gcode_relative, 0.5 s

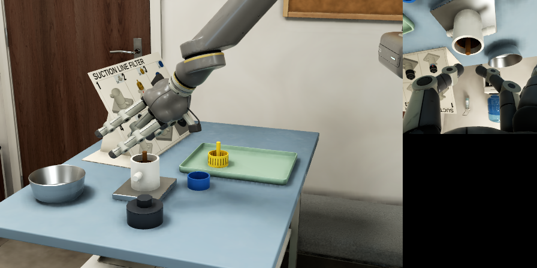R 744 125 1003, 54 -33 -77, 56 83 4, 22, tips 0 -24 176, 30 124 158, 0 22 178, -30 123 158. Base. Camera 495 1315 1394, 9 -95 -31, -100 -9 1

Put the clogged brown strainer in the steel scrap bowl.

G91 G1 X-1.3 Y-0.9 Z-10.4 A-0.2 B-0.1 C-0.1 S22.6
